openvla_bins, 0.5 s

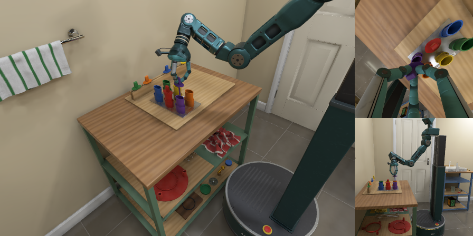R 3 -177 952, -5 85 53, 45 -45 77, 11, tips 0 -14 151, 11 6 151, -12 7 151. Base. Camera 679, -6 -76 -65

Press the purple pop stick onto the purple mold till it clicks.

128 134 135 127 122 123 0 128 128 128 128 128 128 128 128 128 128 128 128
